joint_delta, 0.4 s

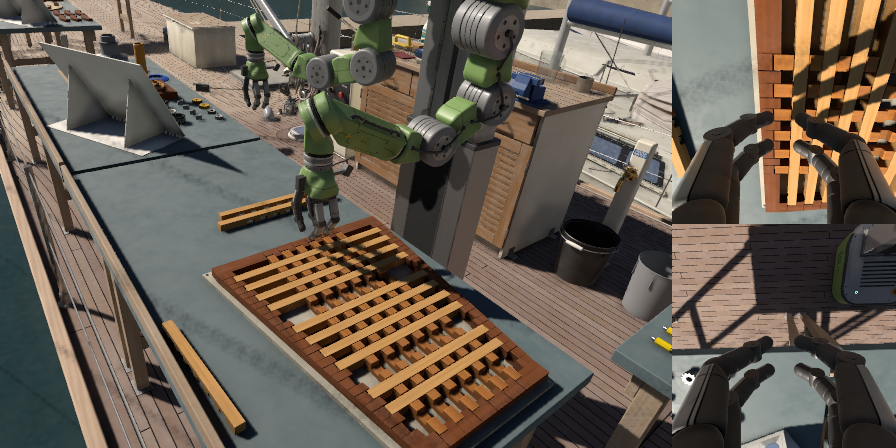R joints 72 -11 71 51 122 145 -40, 214 -608 85, 0 0 -100, 0 100 0, 23, tips 18 -19 146, 18 19 146, -18 19 146, -18 -19 146. L joints -5 -16 66 64 117 151 32, 478 162 74, 0 0 -100, 0 100 0, 23, tips 18 19 147, 18 -19 147, -18 -19 147, -18 19 147. Torso joints 740. Base. Camera 992 885 633, -53 -67 -52, -81 58 7

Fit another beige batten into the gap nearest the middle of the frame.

R500502493506499501499499t500500501i500500500m500500500r500500500 L364469501542475535608500t500500500i500500500m500500500r500500500 T501 B500500500
